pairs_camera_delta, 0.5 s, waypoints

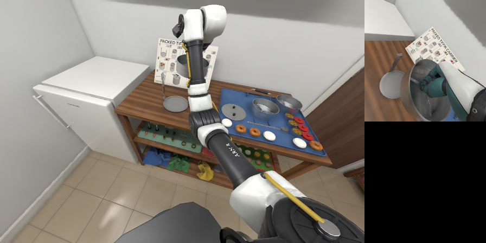R 36 -254 577, -6 63 77, -25 -76 60, 0, tips 15 41 124, 16 53 126, 6 45 63, -10 43 56, -22 42 51. Base. Head -25 40. Camera 507, 6 -68 -74

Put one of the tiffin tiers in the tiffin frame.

position x=-103 y=+59 z=+5 rotation rx=-0.1 ry=+0.2 rz=+0.1 thumb thumb_x=+2 thumb_y=+15 thumb_z=-5 index index_x=+3 index_y=-14 index_z=-5 middle middle_x=+0 middle_y=+0 middle_z=+0 ring ring_x=+0 ring_y=-1 ring_z=+0 little little_x=+1 little_y=+0 little_z=+0 | base forward=+0 left=+0 turn_left=+0.0
